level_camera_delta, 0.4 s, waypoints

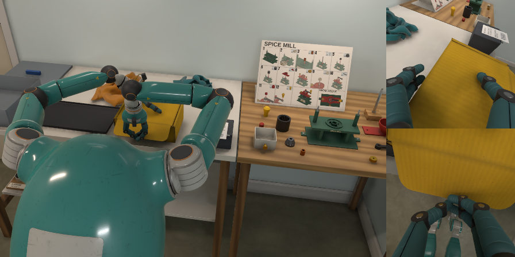R -194 829 1125, -2 98 22, 100 0 9, 0, tips 0 -4 145, 12 3 145, -12 4 146. L -132 806 1323, 78 62 6, 18 -13 -98, 101, tips 0 60 145, 12 -58 147, -12 -58 146. Base. Camera 1702, 2 57 82, 100 -3 0

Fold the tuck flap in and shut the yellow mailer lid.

R499524496499500500500t500521487i500484493m500483491 L502499503494496499499t500499500i500500500m500500500 B500500500
